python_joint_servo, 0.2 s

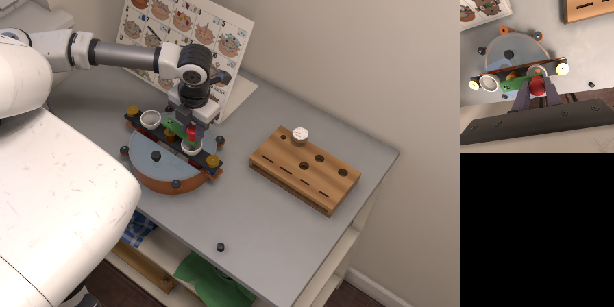R joints -70 101 84 130 80 91 120, 601 42 994, 0 8 -100, -1 -100 -8, 28. Torso joints 672. Base. Camera 10 -496 1949, 49 36 -80, 59 -80 1
arm.servo_j([-1.222, 1.766, 1.468, 2.273, 1.399, 1.595, 2.096])
arm.gripper.move(0.028)
torso.move(0.672)
base.move(0.000, 0.000, 0.000)

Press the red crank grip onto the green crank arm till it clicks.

arm.servo_j([-1.202, 1.780, 1.486, 2.281, 1.416, 1.602, 2.071])
arm.gripper.move(0.000)
